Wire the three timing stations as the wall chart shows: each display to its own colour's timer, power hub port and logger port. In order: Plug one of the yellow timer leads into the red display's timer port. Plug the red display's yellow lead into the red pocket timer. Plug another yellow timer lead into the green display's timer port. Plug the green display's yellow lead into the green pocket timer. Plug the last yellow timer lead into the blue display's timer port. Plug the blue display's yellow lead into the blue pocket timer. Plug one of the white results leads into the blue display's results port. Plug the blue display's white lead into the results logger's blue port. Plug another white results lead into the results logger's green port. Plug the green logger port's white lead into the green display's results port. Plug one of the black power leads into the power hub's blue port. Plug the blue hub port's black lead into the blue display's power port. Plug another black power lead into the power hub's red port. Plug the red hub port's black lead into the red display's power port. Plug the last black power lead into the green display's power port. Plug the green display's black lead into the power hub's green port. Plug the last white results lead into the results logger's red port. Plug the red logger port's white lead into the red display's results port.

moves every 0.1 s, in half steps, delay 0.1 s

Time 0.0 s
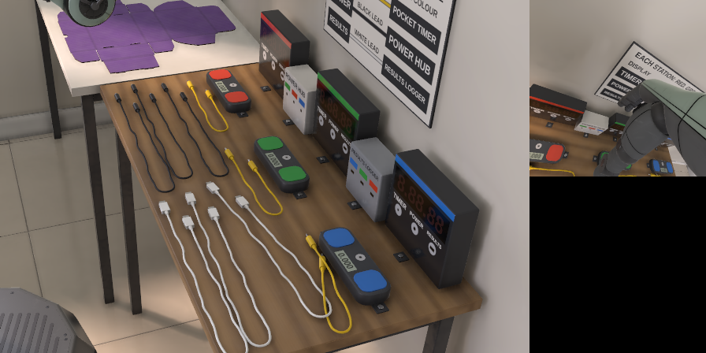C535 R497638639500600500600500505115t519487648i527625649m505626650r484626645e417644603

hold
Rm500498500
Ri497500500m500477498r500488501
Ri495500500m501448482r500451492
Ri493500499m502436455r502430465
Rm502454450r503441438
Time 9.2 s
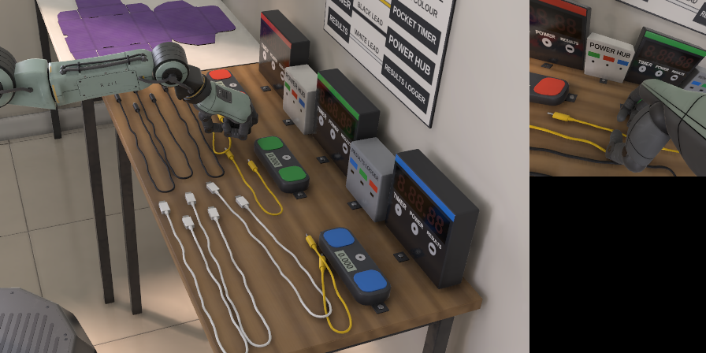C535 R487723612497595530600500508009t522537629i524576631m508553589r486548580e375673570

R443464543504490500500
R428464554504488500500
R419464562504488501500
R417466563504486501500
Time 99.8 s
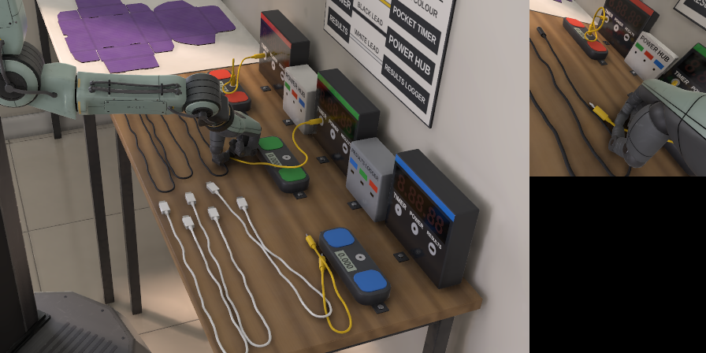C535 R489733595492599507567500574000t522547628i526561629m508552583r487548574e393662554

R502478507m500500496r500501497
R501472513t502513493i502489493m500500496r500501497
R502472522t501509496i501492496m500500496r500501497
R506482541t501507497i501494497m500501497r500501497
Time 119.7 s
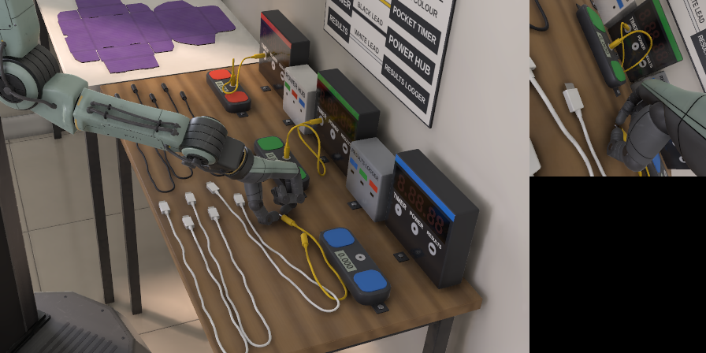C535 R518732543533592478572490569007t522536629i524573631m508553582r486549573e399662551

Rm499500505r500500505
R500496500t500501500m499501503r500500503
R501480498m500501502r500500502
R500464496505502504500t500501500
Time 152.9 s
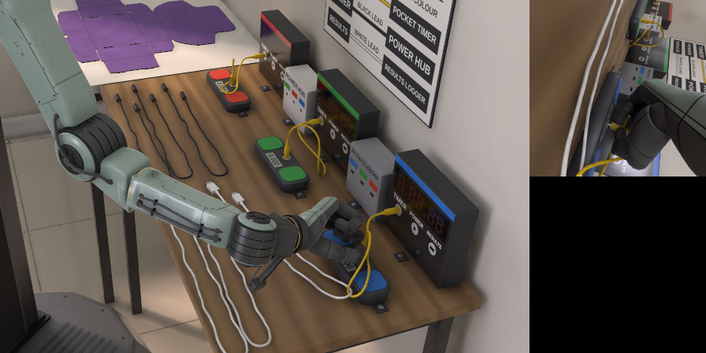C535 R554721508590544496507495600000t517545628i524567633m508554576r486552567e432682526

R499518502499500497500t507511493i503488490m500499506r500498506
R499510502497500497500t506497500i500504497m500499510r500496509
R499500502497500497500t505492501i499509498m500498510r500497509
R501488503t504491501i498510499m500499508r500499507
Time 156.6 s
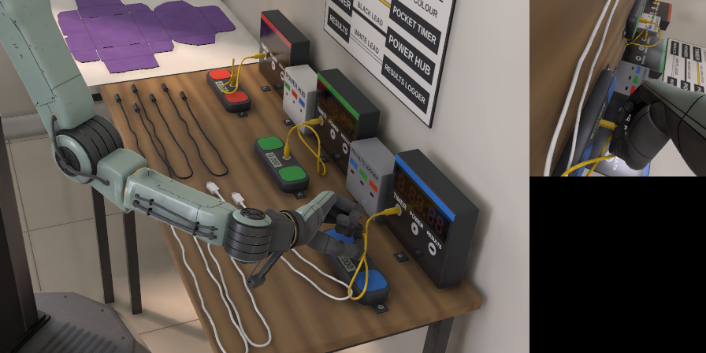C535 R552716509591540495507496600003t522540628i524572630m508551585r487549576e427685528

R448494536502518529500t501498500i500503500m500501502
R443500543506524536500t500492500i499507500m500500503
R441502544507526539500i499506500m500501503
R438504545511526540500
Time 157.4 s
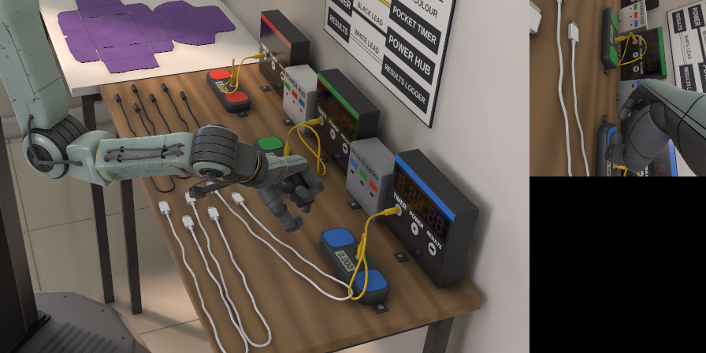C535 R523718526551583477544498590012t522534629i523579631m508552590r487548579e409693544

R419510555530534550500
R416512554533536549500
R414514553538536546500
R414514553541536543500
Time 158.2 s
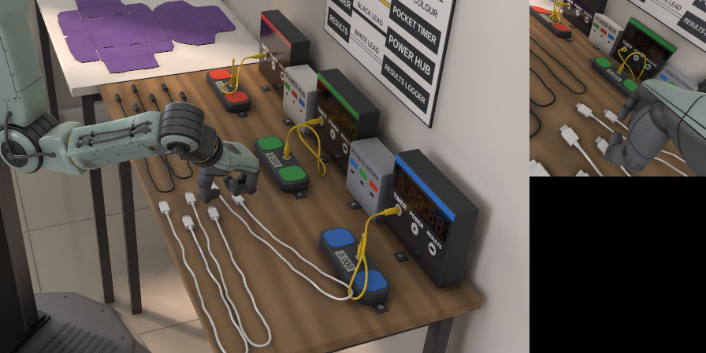C535 R484723551487597520584500554012t522534629i523579631m508552590r487548579e394696551

R481504512512506507500
hold
hold
R500500500
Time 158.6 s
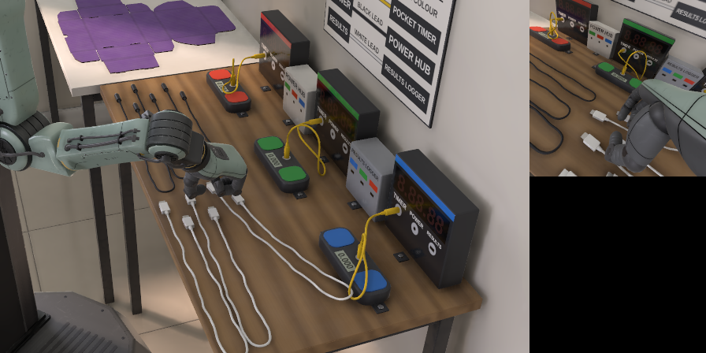C535 R482724552485596525585500552012t522534629i523579631m508552590r487548579e392696552

hold
R500506511500502500500
R504516529
R507526545499502502500
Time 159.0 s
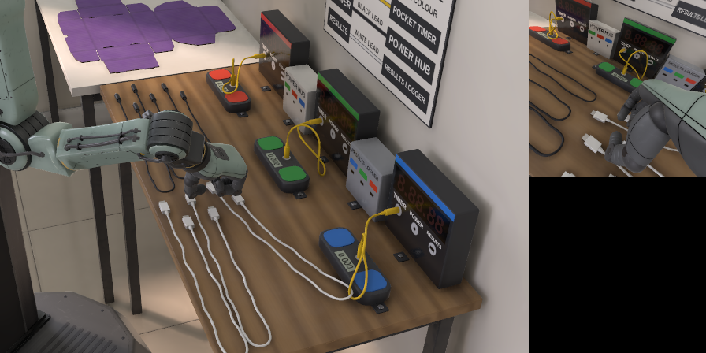C535 R482726557485595525586500551012t522534629i523579631m508552590r487548579e391696553

R506534551
R505538538500502500500
R502536518501502498500
R500522504
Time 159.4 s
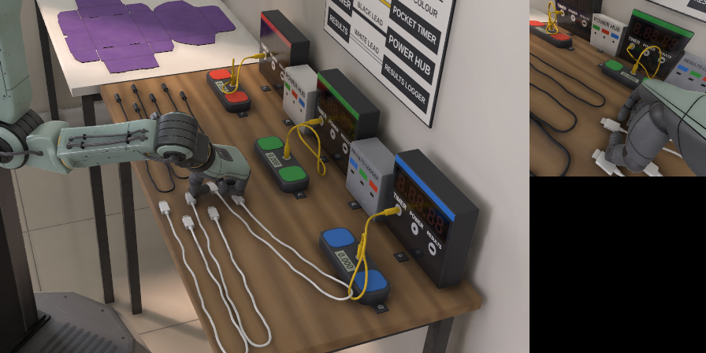C535 R483733564484595525586501550013t522534629i523579631m508552590r487548579e388696554

R499510502t500501500i500499500
Rt500504500i501496500
Rt500505500i501495500
Ri501495500
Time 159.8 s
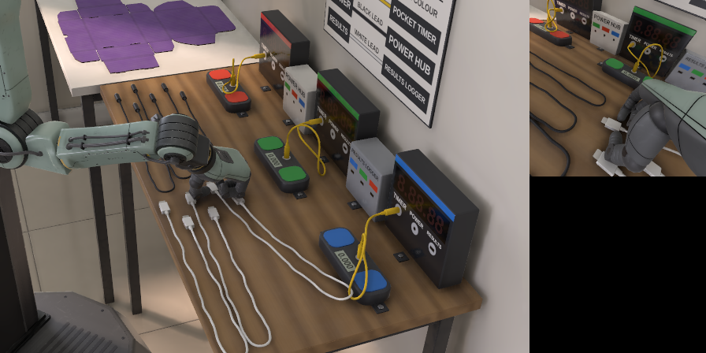C535 R483733563484596524586502550009t522535629i524575631m508552590r487548579e388696554

Ri500495500
Ri500495500
Rt500502500i500498500
Rt500499499i501498498m500500499
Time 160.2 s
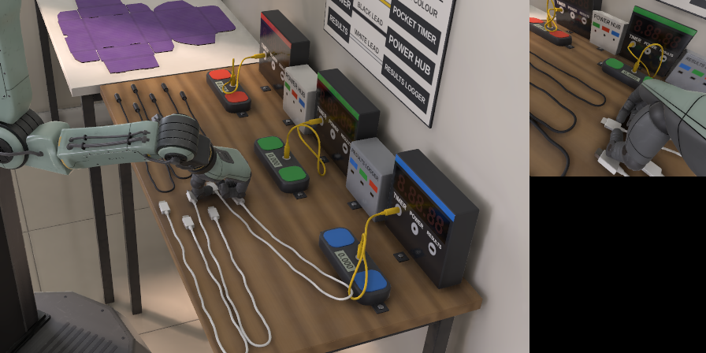C535 R483733564484596525586502550004t523539628i524571631m508552590r487548579e388696554

Rt500504498i501495497m500500496r500500497
Rt501507496i502491495r500500496
Rt501507497m500500496
R497502501t501508498i502490496m500500496r500500497
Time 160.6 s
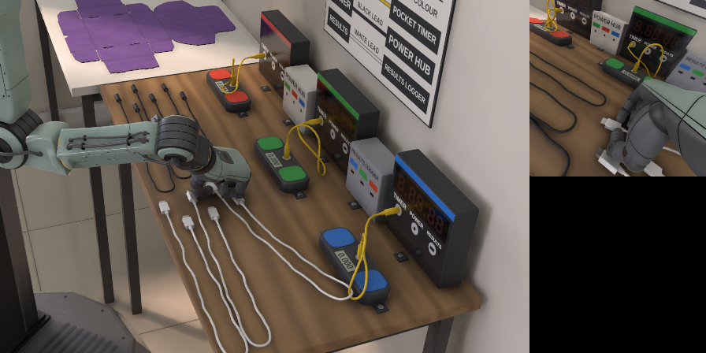C535 R483733564484596525586501550003t523539627i525571630m508552586r487548576e388696554

R497494501i501490496m500500496r500500497
R498484499t501509497m500500496r500500497
R499476497t501510496i501489495m500500496r500501497
R500480500m500500496r500501497
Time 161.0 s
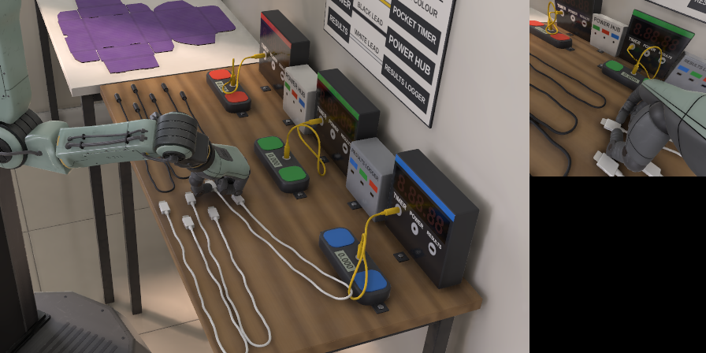C535 R483730564485596525587501550003t523539628i524570631m508553580r487548572e388696554

R500492500
Rm500501497r500501497
hold
Ri502489494m500501498r500501498
R503486499t501512495i502488493r500502499
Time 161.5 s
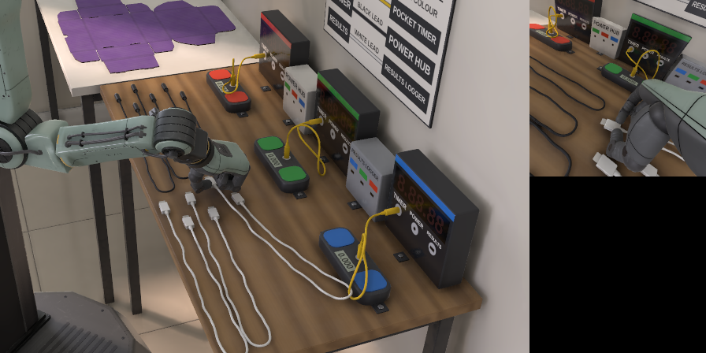C535 R483729564485596525587500550004t522539628i524570631m508554576r487550568e388696554

R505470498500502500500
R516464485500512500500
R533466470499522502500
R552468453499532502500
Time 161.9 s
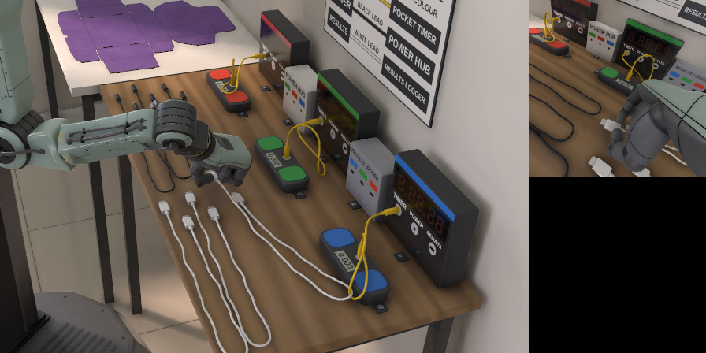C535 R486723561486596526590500544004t522539628i524570631m508554576r487552568e391696553

R567470440497542501500
R574474434497546503500
R577474433497548503500
R577472433497550501500
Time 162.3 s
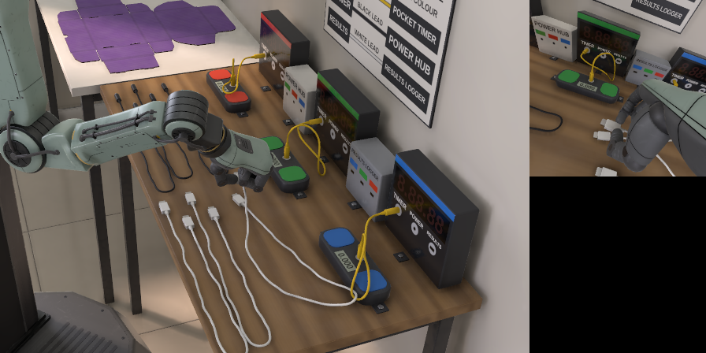C535 R501717548493596529599503514004t522539628i524570631m508554576r487552568e402695549

R577472433497550501500
R577472431497550501500
R577472431497550501500
R577472433497550501500
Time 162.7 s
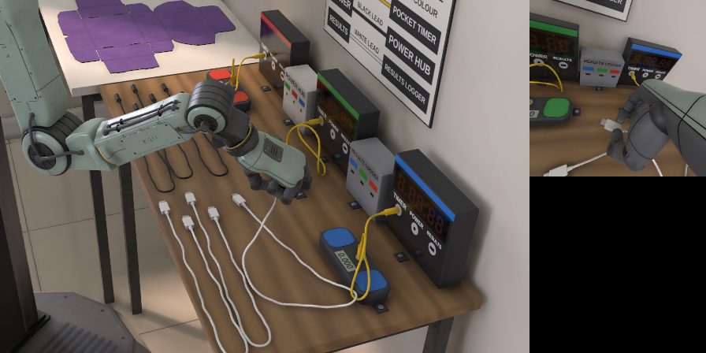C535 R518710533502596529597505476004t522539628i524570631m508554576r487552568e416692544

R578472433497550503500
R578472433499550504500
R578474433499550502500
R578482433498550499500
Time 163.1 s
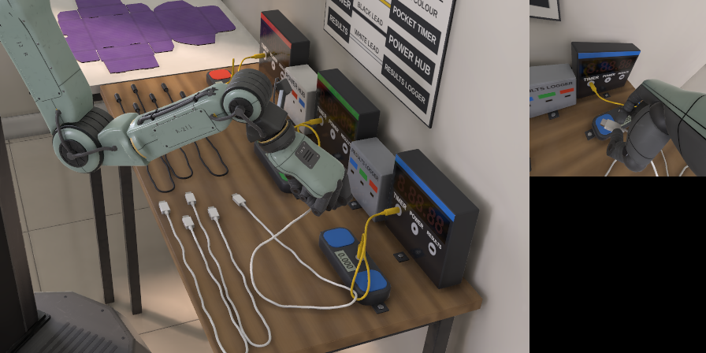C535 R536704517510596527581508442004t522539628i524570631m508554576r487552568e432685539

R580492436496552499500
R581508438495554496500
R579524442495554492500
R571544454495544492500
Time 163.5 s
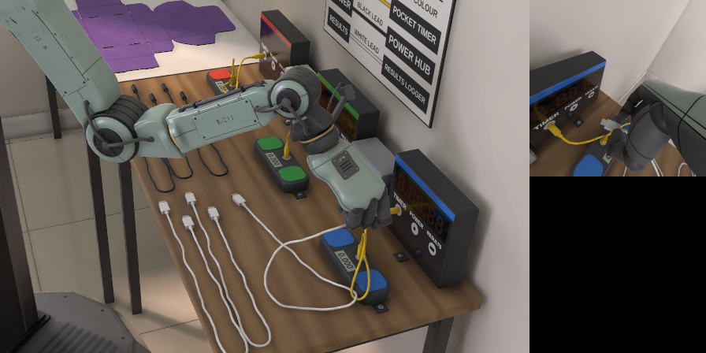C535 R557705501523596519547506412004t522539628i524570631m508554576r487552568e447676537

R558558470494532493500
R539560487495520496500
R522550500
R509530504
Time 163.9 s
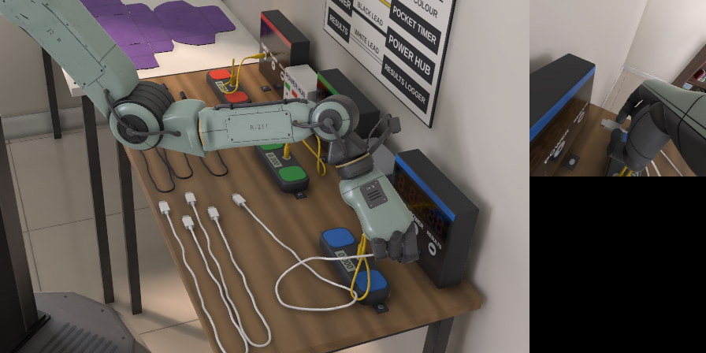C535 R566716496527595513533503406004t522539628i524570631m508554576r487552568e454671537

R503512503
R499502502498502499500
hold
hold
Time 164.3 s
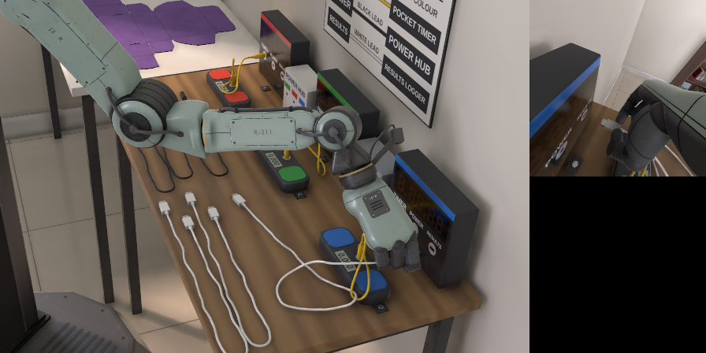C535 R567718497528595511532502405004t522539628i524570631m508554576r487552568e454671538

R514498507
R529496513499498502500
R532496512
R528498511497500501500
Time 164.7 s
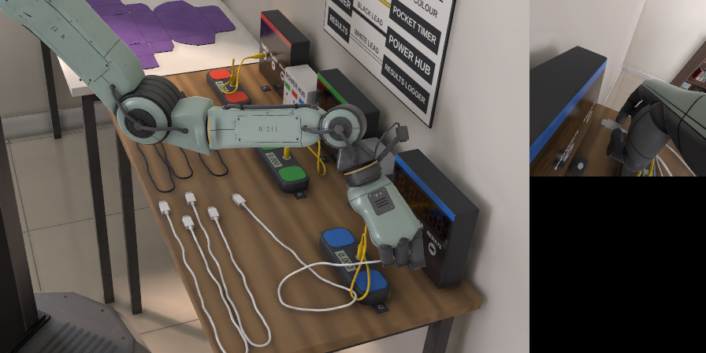C535 R571718499527596511533502405004t522539628i524570631m508554576r487552568e458667538

R522498510497500501500
R516496508
R509498504
hold
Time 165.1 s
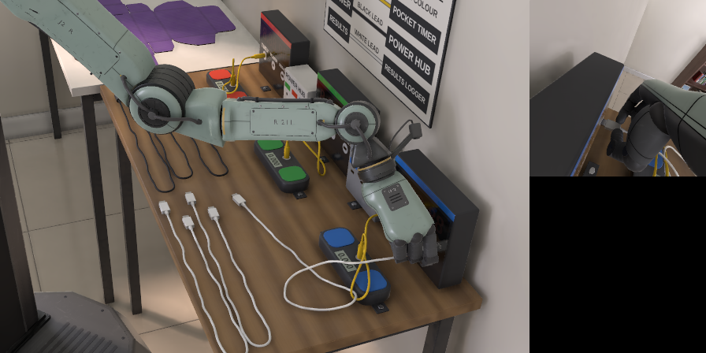C535 R575717500526596510532501405004t522539628i524570631m508554576r487552568e462664539

hold
Rt503511496
hold
R503500503502500501500t504514494i503485491m500500501
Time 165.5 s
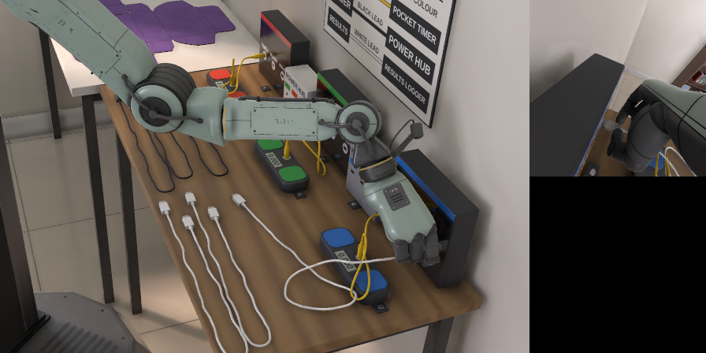C535 R575717500526596510532501405004t521539628i524570631m508554576r487552568e462664539

R505500504504500501500t505523488i505478485r500499501
R509498505506502502500t505528484i506474481
R510498508506504502500t505529483i506472480r499500500
R514496509504504501500r500501499
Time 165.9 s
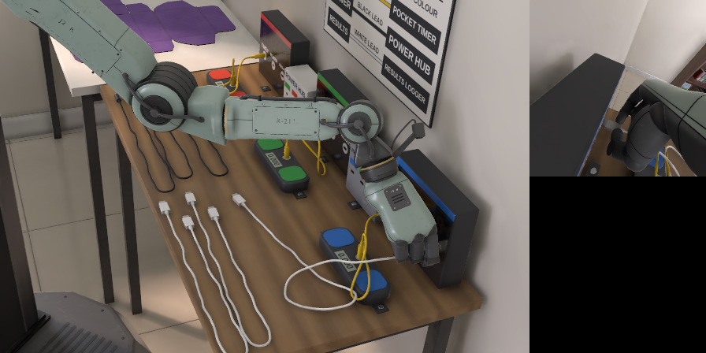C535 R575717500525596513531505405003t522540628i524570631m508554576r486551568e464662538

R515496512498504499500m500500499
R517496513491504495500i506472479
R516498515488502493500
R516498515487502495500
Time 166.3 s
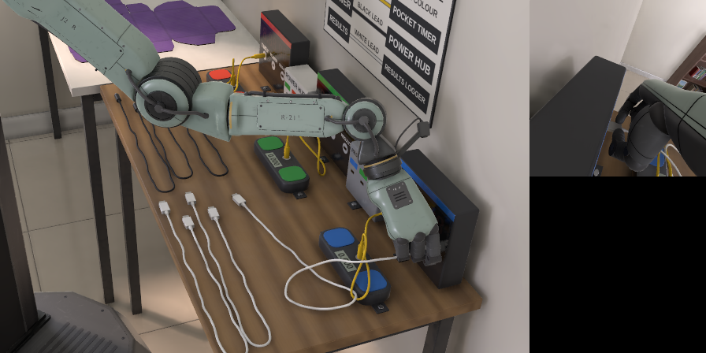C535 R576717501527596509528501404002t519541628i524570632m508554576r486552568e464662540

R516498515494502498500
R515498512504500501500
R514496509508498501500
R515498510507498498500
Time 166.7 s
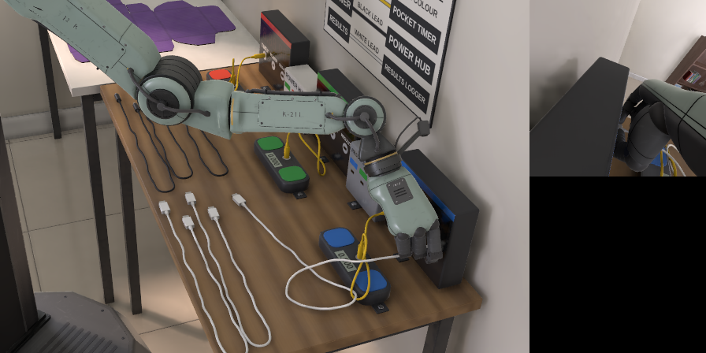C535 R577717501527596506526499403002t519541629i524571632m508554576r487552567e465661540

R512498509505498491500
R510498508504496484500
R507500509502496488500
hold
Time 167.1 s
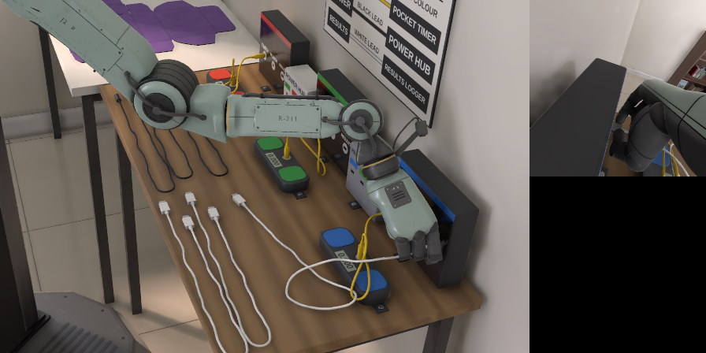C535 R577717501533594510527501404002t519541629i524571632m508554576r487552567e462665540

hold
R510498508t506522488i505477485
Rt502508497i502491496
R506498507t500499500i500501500
R502498505503496499500
